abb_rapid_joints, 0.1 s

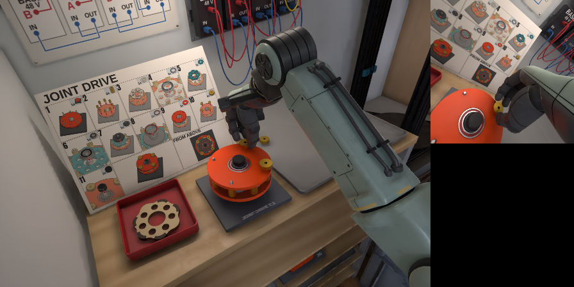R joints -1 4 119 -7 -87 9, 579 2 119, 1 0 -100, 99 -17 1, 19, tips 13 37 147, 34 77 149, 10 74 149, -13 52 67. Torso joints 681. Base. Camera 155 265 504, 72 -31 -62, -48 -87 -11
MoveAbsJ [-0.9,4.1,119.2,-6.7,-86.5,8.9], vmax, fine, tool0;
g_MoveTo 19.3;
Set_thumb [13.4,37.1,146.9];
Set_index [33.6,77.0,149.2];
Set_middle [9.7,74.1,148.6];
Set_ring [-13.3,52.1,67.5];
Set_torso [681.0];
Set_base [0.0,0.0,0.0];

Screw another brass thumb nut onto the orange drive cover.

MoveAbsJ [-0.5,5.6,120.3,-6.2,-89.2,8.0], vmax, fine, tool0;
g_MoveTo 29.6;
Set_thumb [17.4,32.1,147.9];
Set_index [31.6,81.0,149.2];
Set_middle [8.7,80.1,148.6];
Set_ring [-13.3,49.1,74.5];
